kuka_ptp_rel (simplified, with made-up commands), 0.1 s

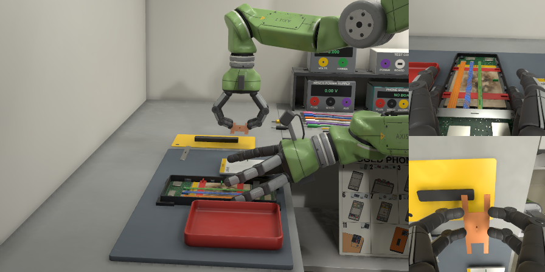R joints 32 -8 60 42 142 116 -71, 451 -430 46, 0 1 -100, -100 0 0, 34, tips 18 -26 131, 18 24 131, -18 24 131, -18 -25 130. L joints -61 -21 24 75 88 70 -17, 449 -41 42, 94 1 -35, 1 -100 0, 126, tips 18 74 147, 18 -74 146, -18 -71 148, -18 67 149. Torso joints 767. Base. Camera 428 1026 379, 7 -97 -24, -100 -8 1

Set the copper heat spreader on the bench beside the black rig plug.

R: PTP_REL {A1 3.33, A2 3.70, A3 -2.31, A4 -2.31, A5 0.70, A6 -1.35, A7 -2.62}
R: GRIP(19.1)
L: SET_ring({ring_x 0.0, ring_y 1.7, ring_z -0.6})
